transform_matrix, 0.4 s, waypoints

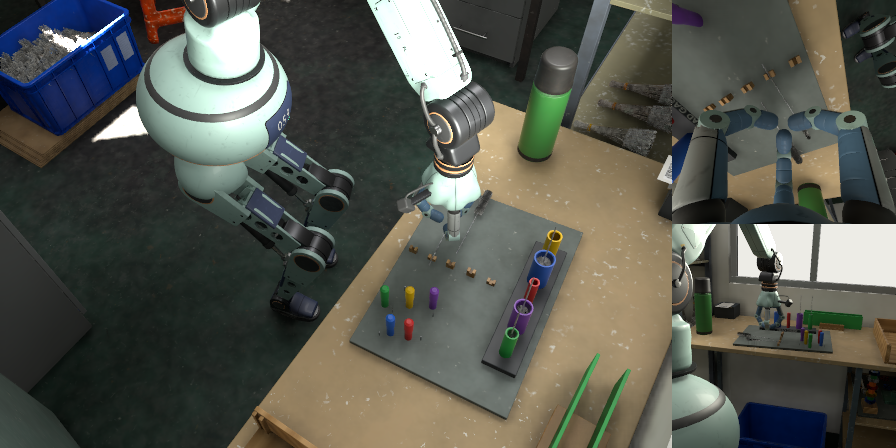R 446 -265 61, 1 0 -100, -32 95 -1, 12, tips 0 -16 132, 12 7 132, -11 7 132. Base. Camera 498 -890 905, -23 55 -80, 96 28 -8
matrix: -0.946 -0.323 0.007 0.446 -0.323 0.946 -0.005 -0.265 -0.005 -0.007 -1.000 0.061; gripper: 0.012; thumb: 0.000 -0.016 0.132; index: 0.012 0.007 0.132; middle: -0.011 0.007 0.132
base: 0.000 0.000 0.000

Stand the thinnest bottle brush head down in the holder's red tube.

matrix: -0.943 -0.332 0.007 0.444 -0.332 0.943 -0.005 -0.268 -0.005 -0.007 -1.000 0.061; gripper: 0.015; index: 0.014 0.008 0.132; middle: -0.013 0.007 0.133
